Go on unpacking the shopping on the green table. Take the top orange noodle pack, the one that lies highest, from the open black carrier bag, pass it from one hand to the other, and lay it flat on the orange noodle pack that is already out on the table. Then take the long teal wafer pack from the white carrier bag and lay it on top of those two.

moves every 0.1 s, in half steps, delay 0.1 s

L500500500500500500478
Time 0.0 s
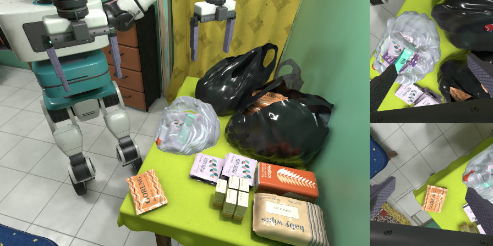C542 R439586384500600500587500549128e365531381 L525593441500600500587500550128e501537511

L509500495501512497500
L524502489500532491460
L538504481499554487460
L548504475502568483460
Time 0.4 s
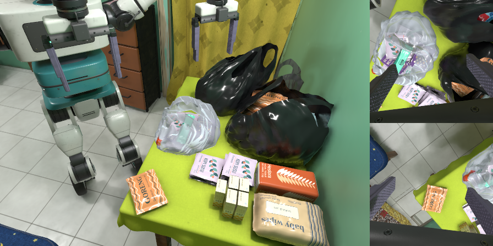C542 R439586383500600500587500549128e365531381 L528593439504600500594496534114e501537510

L553504472502576478460
L555504471500578479460
L553504472504578479460
L553504472510576476460
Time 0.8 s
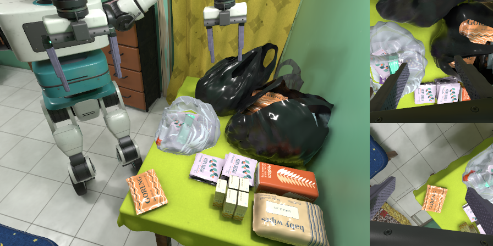C542 R439586384500600500587500549128e365531381 L540594433517598494596482477072e503538507

L552502470513576474469
L553502472513574474500
L555504471515574473500
L554504469517574472500
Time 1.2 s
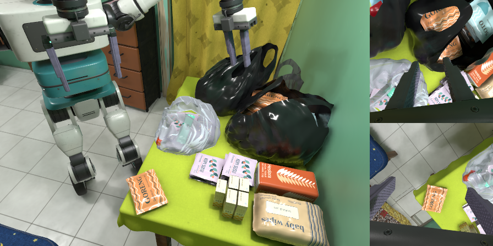C542 R439586384500600500587500549128e365531381 L552595427531594490562472427032e504539504

L552502470521572472500
L551502473525570472500
L553502472527570471500
L553500472528568468500
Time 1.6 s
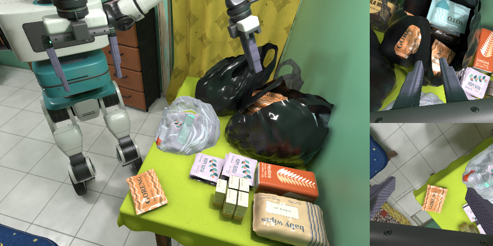C542 R439586383500600500587500549128e365531381 L564596420544589485508480402030e505540500

L546500476524560470500
L535502480518546479500
L521502488511528487500
hold
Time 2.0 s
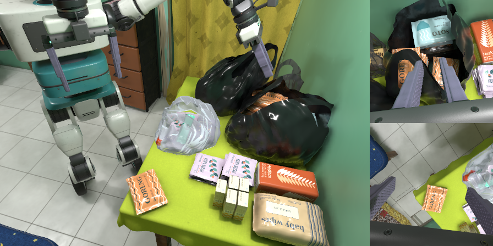C542 R439586384500600500587500549128e365531381 L573596415553582480466499406030e506542498

hold
L502502499
L508522493
L515546487
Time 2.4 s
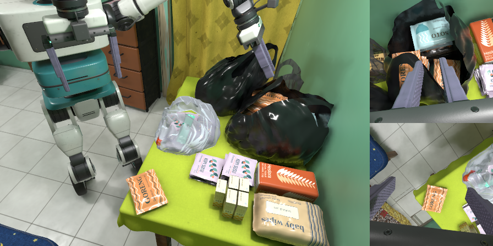C542 R439586384500600500587500549128e365531381 L574597415554582479464500407030e506542497

L523570480
L527584475
L531590473
L530586476500500500510
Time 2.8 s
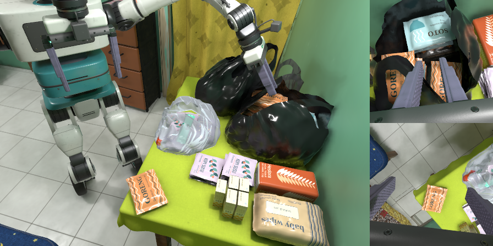C542 R439586384500600500587500549128e365531381 L579613410553582480464500407030e508546491

L529572495
L528554514499500498529
L526532534
L519512546500500500535
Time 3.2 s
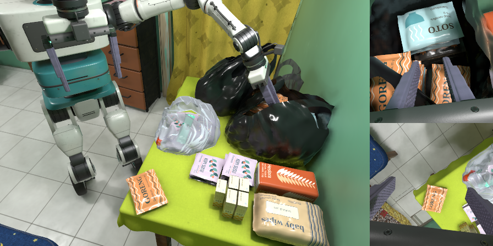C542 R439586384500600500587500549128e365531381 L586628411554582480464501407053e510553485

L514502554
L510500554500500500516
L503500549
L493500545500498500516
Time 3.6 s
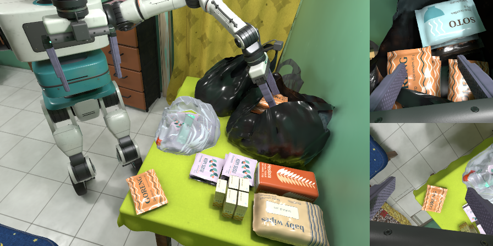C542 R439586383500600500587500549128e365531381 L588629423554582480464500407093e511555497

L488502544
L484502541500500500513
L485502538
L486500536
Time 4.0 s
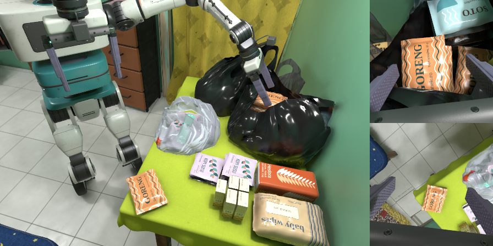C542 R439586384500600501587500549128e365531381 L586629431554582480465500406122e511556506

L491500521
hold
hold
hold
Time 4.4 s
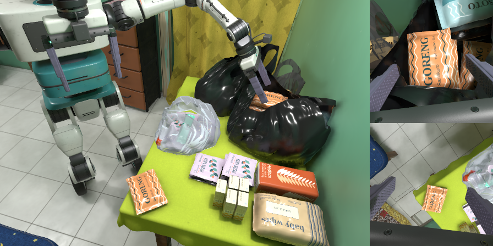C542 R439586383500600501587500549128e365531381 L584629435554582480465500406122e510559512

hold
hold
hold
L500518500
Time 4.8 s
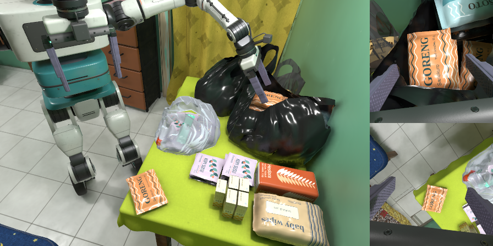C542 R439586383500600500587500549128e365531381 L584629435554582480465500406122e510559512

L500534500
L500540500
L500534500500500500496e504512495
L498520501
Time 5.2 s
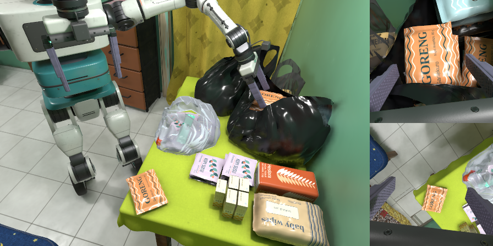C542 R439586383500600500587500549128e365531381 L584636435554582480465501406122e511559511

L498508501
hold
hold
L500500500500500500496
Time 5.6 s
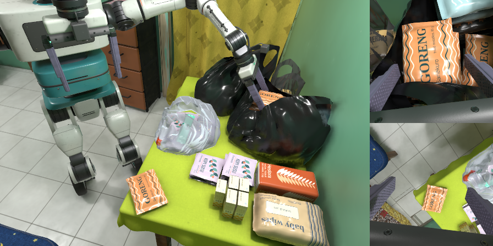C542 R439586383500600500587500549128e365531381 L584638435554582480465500406118e511561511

hold
L500500500500500500496
hold
L502500499500500500496
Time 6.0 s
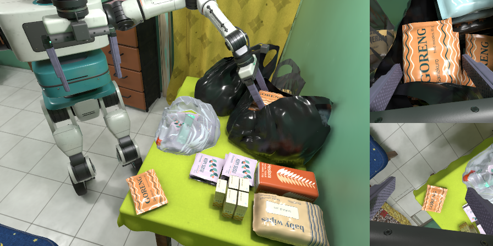C542 R439586383500600500587500549128e365531381 L584638435554582480465500406110e511561511

hold
L500500500498500501496
hold
L500500500500500500496
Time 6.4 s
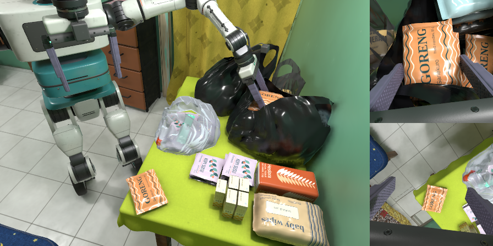C542 R439586383500600500587500549128e365531381 L584638435554582480465500406102e511561511

hold
L500500500500500500496
hold
L500500500500500500496
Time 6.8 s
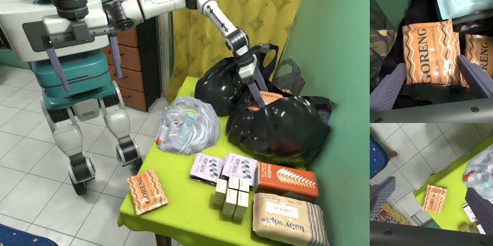C542 R439586384500600500587500549128e365531381 L584638435554582480465500406094e511561511

hold
L500500500500500500496
hold
L500500500500500500496
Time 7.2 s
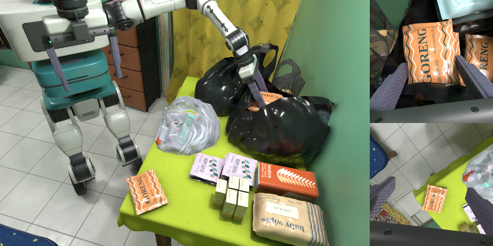C542 R439586384500600500587500549128e365531381 L584638435554582480465500406087e511561511

hold
L500500500500500500496
hold
L500500500500500500496
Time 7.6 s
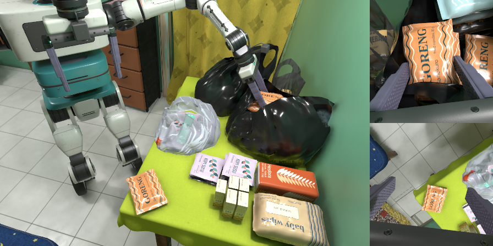C542 R439586384500600500587500549128e365531381 L584638435554582480465500406080e511561511

hold
L500500500500500500496
hold
L500500500500500500496
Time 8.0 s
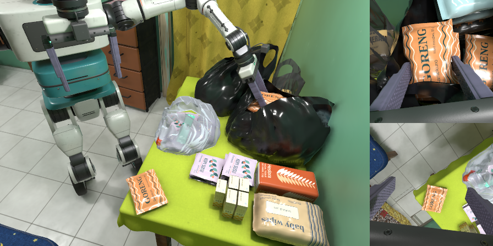C542 R439586384500600500587500549128e365531381 L584637435554582480465500406074e511561511

hold
L500500500500500500496
hold
L500500500500500500496
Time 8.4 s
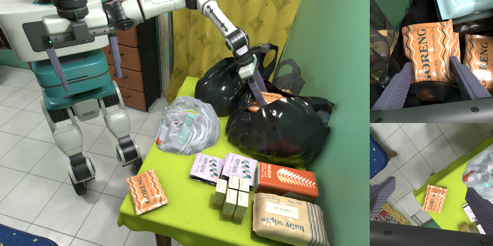C542 R439586384500600500587500549128e365531381 L584637435554582480465500406068e511561511

hold
hold
L500496500
L503478498
L507458496
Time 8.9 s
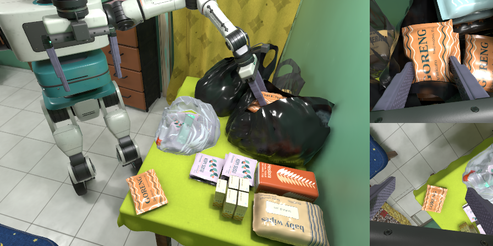C542 R439586383500600500587500549128e365531381 L584637435554582480465500406065e511561511

L509446495
L510442497
L507438496
L501434493
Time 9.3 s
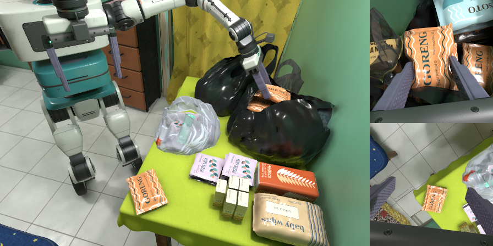C542 R439586383500600500587500549128e365531381 L586626434554582480465500406065e511558511

L495424491
L490416490
L484414488
L481418488502500499500
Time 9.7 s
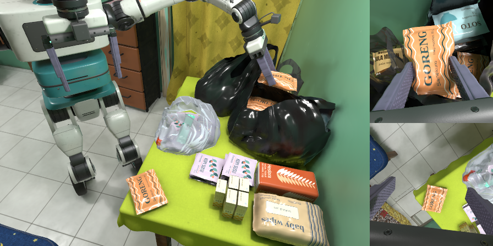C542 R439586383500600500587500549128e365531381 L585610432554582480465500406065e509553510

L473428481504506491500
L459442473506512483500
L447462463509520472500e493492513
L436478456512528464500e495500516
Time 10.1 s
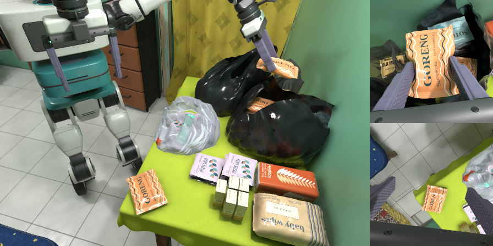C542 R439586384500600500587500549128e365531381 L579594428558579479461505408064e507546510

L431488452513532463500e495498512
L429492451513534463500e497496506
L426496450512536464500e498496504
L425498448511538466500e500498500
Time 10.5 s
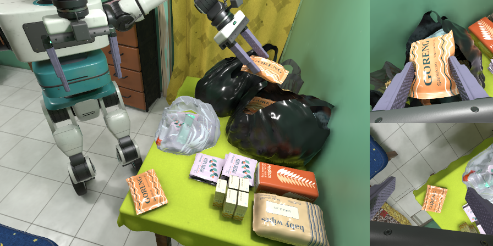C542 R439586384500600500587500549128e365531381 L564590418573562471445527421064e506546512

L425498448511540466500
R502502499499502498500 L423500449510540469500
R509506492499512487500 L423504449509542472500
R518508483500522475500 L423506449509544472500
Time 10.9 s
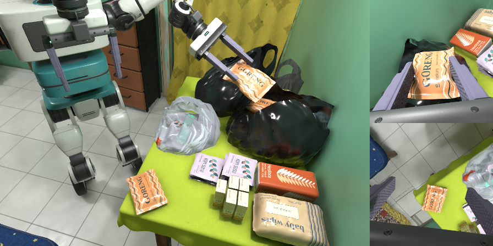C542 R439587383501600500587499549128e365531381 L546590406575546453434549443064e506544511

R527512475500530463500 L420508449509544472500e504508495
R534514471500538456496 L420510449509544474500e506510494
R536514470505538451500 L421510450510546476500e505508497
R536512470508536449500 L420512451511548478500
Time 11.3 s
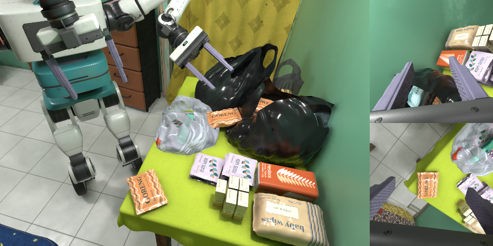C542 R445589378526597497593476528128e353532375 L529592395564534432432567470064e506545509

R535514469513532449500 L420516451510548481500
R536512470518528446496 L421518453510548481500
R536510470522524446500e440538472 L419518454508548482500
R535508473528520448500e450542476 L418520457508548482500
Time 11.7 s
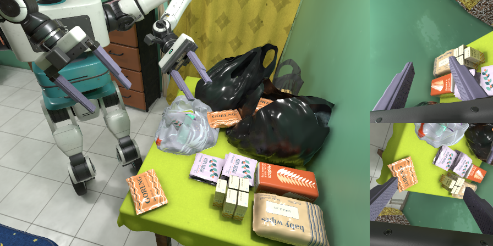C542 R453592371560580494580440501120e338537368 L511595384541532415439579500064e506545507

R535508476531514448500 L418522457509550483500
R532506475531510450500 L422522459510548485500
R525504479529506458500 L436518467508540486500e503498473
R519502485523502471500 L453514478506528490500e503504477
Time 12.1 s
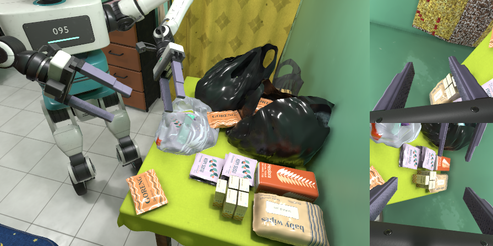C542 R460594365586551500550416476120e328549363 L493600374512534407455586526064e507543501

R511500491512502484500 L475508489502514496500e501502486
hold
L500498500500502500500
L501500502
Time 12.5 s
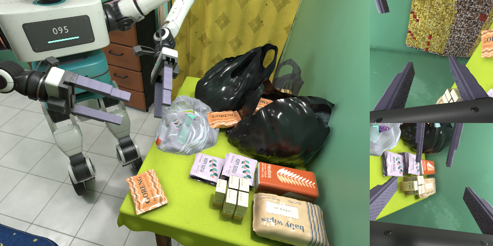C542 R463595363592538503537413466120e327555360 L486602371501537407463587534064e507544498

hold
hold
hold
hold
L511500507500486512500
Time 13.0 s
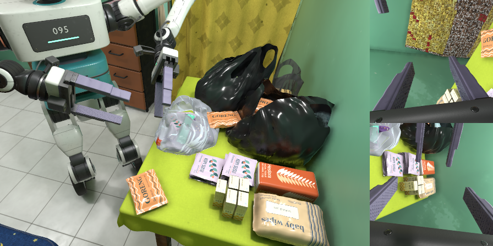C542 R463595363592538503537413466120e327555361 L486602371501537407463587534064e507544498

L522500519499472523500
L530502529497462531500
L536504535496454537507
L539506536497450539500
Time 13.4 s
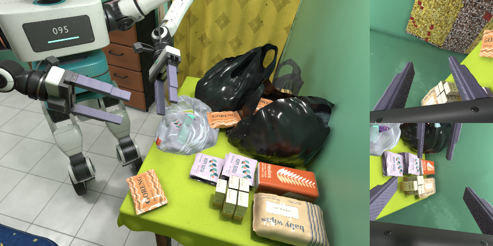C542 R463595363592538503537413466120e327555361 L490602375512537408445580524064e507544500

L539508536498450540532e502506503
L538508538497450539500e502506499
L539510540496448537540e502502492
L536512539496448537540e500494488
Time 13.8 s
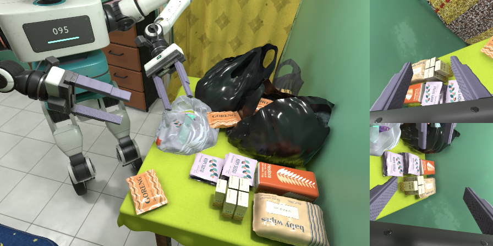C542 R463595363592538503537413466120e327555361 L499603384535542416419559495080e508546502

L534514540496450537520
L535514542496448537500
L536514544495446535500
L536516544495446532500
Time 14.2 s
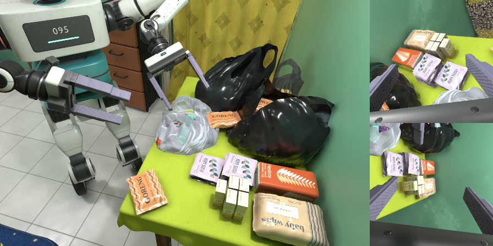C542 R463595363592538503537413466120e327555361 L507606393552552432415533460122e507545499

L535518545496446534500
L533520546496446534500e500500491
L533520546497446531500e501502490
L533522546499444531500e500500488
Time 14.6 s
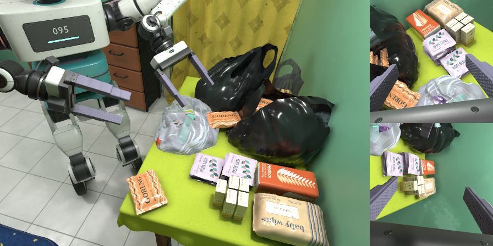C542 R463595363592538503537413466120e327555361 L514610403561565454433510426122e507543498

L531522547501444530500e501502490
L529526548501444530500
L530526550501444527500
L530528550503444526500
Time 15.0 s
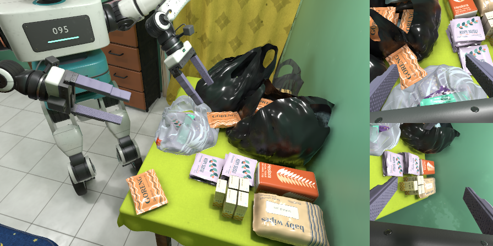C542 R463595363592538503537413466120e327555361 L521615414558579480470497405122e507544496

L527526547505444525500
L522522538506454522500
L516516528504468516500
L507508517501484506500
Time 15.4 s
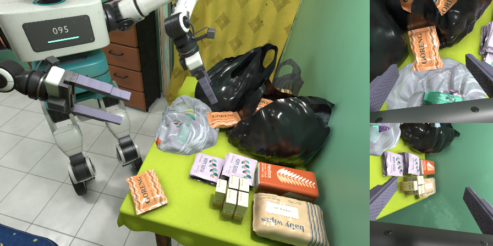C542 R463595363592538503537413466120e327555361 L527621424545589504511499401122e508545494

hold
L500500500500500500500
hold
hold
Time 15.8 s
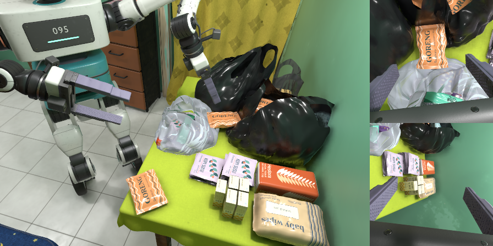C542 R463595363592538503537413466120e327555361 L528622426541591508519500402122e508546494

hold
hold
hold
hold
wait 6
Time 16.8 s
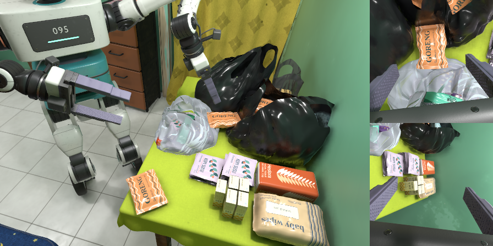C542 R463595363592538503537413466120e327555361 L528622426541591508519500402122e508546494

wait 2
L505524502501502502496
L509550504499504503500e510526501
L513572507500506504500e515538506
L516582507498508505500e512534505
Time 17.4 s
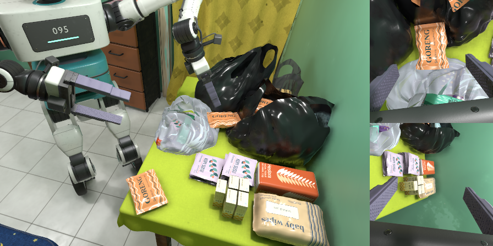C542 R463595363592538503537413466120e327555361 L529627426541591507517500401122e509548494

L516578505498508505500e505514502
L515566506498506504496e502508492
L514552504
L515546503500500500496e502506487
